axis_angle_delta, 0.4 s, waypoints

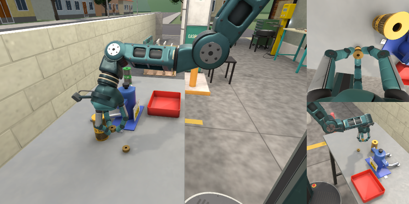R 423 277 108, -1 0 -100, 24 -97 0, 21, tips 0 -19 152, 16 9 152, -17 10 152. Base. Camera 25 518 461, 57 -65 -49, -75 -66 1

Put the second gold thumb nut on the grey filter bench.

position: -4.4 5.5 -6.1; rotation: 0.00 -0.04 -1.00 14.6; gripper: 0.7; thumb: 0.0 1.2 -0.6; index: -1.5 -0.9 -0.8; middle: 1.6 -1.0 -0.9
base: 0.0 0.0 0.0
